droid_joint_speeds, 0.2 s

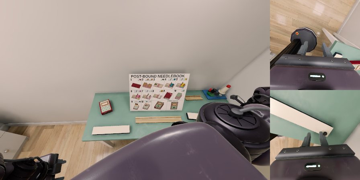R joints 70 122 -118 74 -48 22 -128, 13 -716 869, 0 1 -100, -7 -100 -1, 30. L joints 100 85 -123 143 -75 -17 44, 252 281 920, 0 0 -100, 98 -19 0, 50. Torso joints 778. Base. Head -29 52. Camera 117 -38 1483, 54 -30 -78, -48 -88 0

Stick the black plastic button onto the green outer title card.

[0.16, -0.40, -0.39, -0.89, 0.08, 0.50, -0.25, 0.73, -0.03, 0.00, -0.03, -0.03, 0.05, -0.04, -0.04, 0.55, 0.012, 0.000, 0.000, 0.00, 0.00, 0.00]
